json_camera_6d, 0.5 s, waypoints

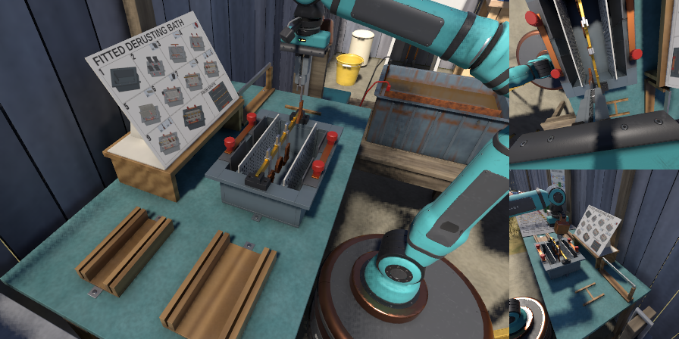R 122 -239 828, 0 76 65, -91 -27 31, 5. Base. Camera 639, 0 -76 -65
{"arm": {"position": [0.122, -0.239, 0.828], "rotation": [-0.414, 0.594, -0.690, -0.910, -0.275, 0.310], "gripper": 0.005}, "base": [0.000, 0.000, 0.000]}

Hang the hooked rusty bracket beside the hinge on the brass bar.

{"arm": {"position": [0.114, -0.173, 0.884], "rotation": [-0.414, 0.590, -0.693, -0.910, -0.271, 0.312], "gripper": 0.000}, "base": [0.000, 0.000, 0.000]}
